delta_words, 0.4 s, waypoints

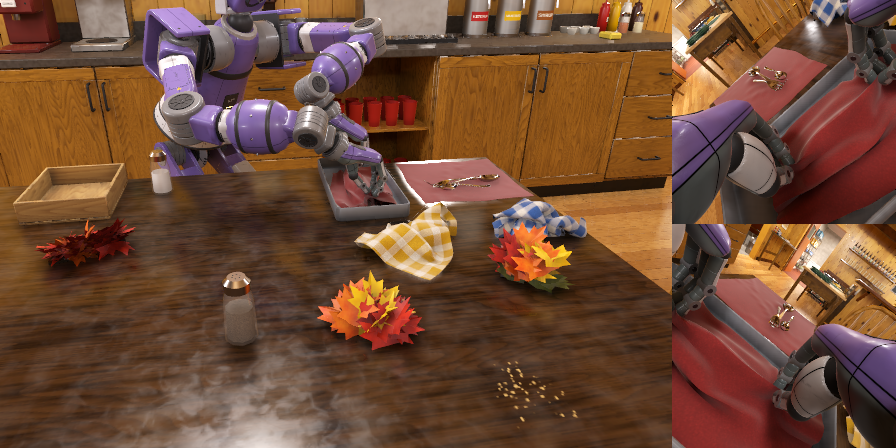R 76 466 1139, 20 98 8, 92 -22 34, 0, tips 17 44 122, 21 57 125, 4 55 124, -12 52 122. L 42 463 1296, 0 100 0, -100 0 4, 0, tips 15 -45 122, 21 -57 125, 5 -55 124, -13 -54 122. Base. Camera 1258, 0 44 90, 100 0 0

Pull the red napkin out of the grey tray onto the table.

R left 8 up 6 near 1 tipnear 1 tipleft 2 open 1t501516493i499487495m500494498r500501500 L left 4 up 7 near 1 tipaway 0t503484492i500512496m499504499r500499499 B500500500
